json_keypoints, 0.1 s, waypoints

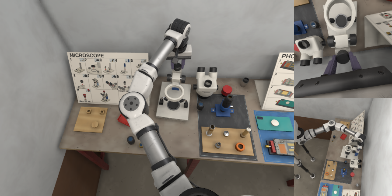R 861 -118 208, 2 -1 -100, 21 98 -1, 37. Base. Camera 268 73 924, 53 -2 -85, -17 -98 -8
{"arm": {"points": [859.3, -117.1, 327.7, 855.3, -146.1, 208.0, 867.2, -90.8, 207.5]}, "base": [0.0, 0.0, 0.000]}

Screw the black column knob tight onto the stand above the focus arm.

{"arm": {"points": [859.0, -118.6, 328.7, 844.8, -147.7, 208.5, 875.7, -88.7, 209.0]}, "base": [0.1, 0.1, 0.000]}
